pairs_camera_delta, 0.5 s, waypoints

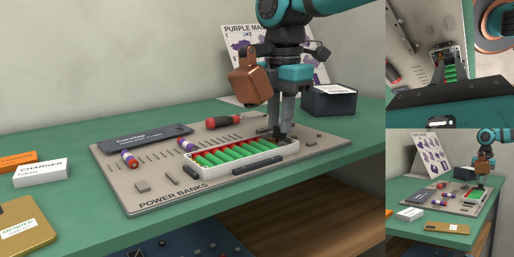R 175 -8 595, 5 95 32, 47 26 -84, 24. Camera 1106, -5 -95 -32

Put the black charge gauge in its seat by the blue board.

position x=+0 y=+8 z=+3 rotation rx=+0.1 ry=+0.1 rz=+0.1 grip=-24
